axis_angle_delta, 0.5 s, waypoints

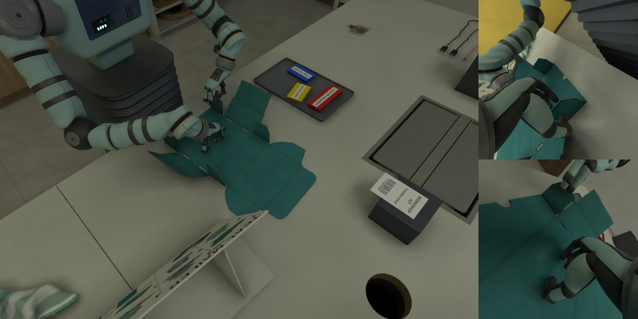R 478 -7 749, 9 -1 -100, 1 100 -1, 24, tips 13 14 90, 14 64 90, 5 37 61. L 379 113 799, 8 0 -100, 0 100 0, 15, tips 14 -20 91, 14 -59 92, 6 -37 63. Base. Camera 953 -413 1470, -41 45 -79, 76 65 -3

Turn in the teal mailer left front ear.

right position: 0.0 -0.1 -1.3; rotation: 0.77 0.63 0.03 0.4; gripper: 2.7; thumb: 0.0 -0.1 0.1; index: -0.1 0.2 0.2; middle: 0.0 0.0 0.0
left position: 0.1 0.0 -0.7; gripper: 0.9; thumb: 0.1 -0.5 0.0; index: 0.1 0.5 0.0
base: 0.0 0.0 0.0
